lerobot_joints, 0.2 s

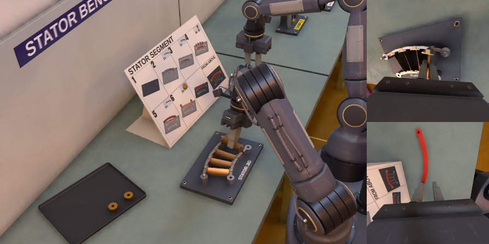R joints 4 14 -1 91 -20 75 -85, 442 -319 150, 0 0 -100, -100 8 0, 24. L joints -34 44 15 95 -40 74 54, 393 -15 56, 8 30 -95, -25 -92 -31, 5. Torso joints 480. Base. Camera -8 985 1039, 38 -67 -64, -89 -45 -6
{"right_j1.pos": 4.1, "right_j2.pos": 13.6, "right_j3.pos": -1.1, "right_j4.pos": 91.0, "right_j5.pos": -20.5, "right_j6.pos": 74.5, "right_j7.pos": -85.3, "right_grip.pos": 22, "left_j1.pos": -33.6, "left_j2.pos": 43.9, "left_j3.pos": 15.1, "left_j4.pos": 95.4, "left_j5.pos": -40.4, "left_j6.pos": 74.4, "left_j7.pos": 53.8, "left_grip.pos": 4, "t1.pos": 480.2, "forward.pos": 0.0, "left.pos": 0.0, "turn_left.pos": 0.0}

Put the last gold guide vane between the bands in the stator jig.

{"right_j1.pos": 4.1, "right_j2.pos": 13.6, "right_j3.pos": -1.1, "right_j4.pos": 91.0, "right_j5.pos": -20.5, "right_j6.pos": 74.5, "right_j7.pos": -85.3, "right_grip.pos": 22, "left_j1.pos": -33.6, "left_j2.pos": 44.5, "left_j3.pos": 14.9, "left_j4.pos": 95.7, "left_j5.pos": -40.7, "left_j6.pos": 73.6, "left_j7.pos": 54.2, "left_grip.pos": 0, "t1.pos": 480.3, "forward.pos": 0.0, "left.pos": 0.1, "turn_left.pos": 0.0}
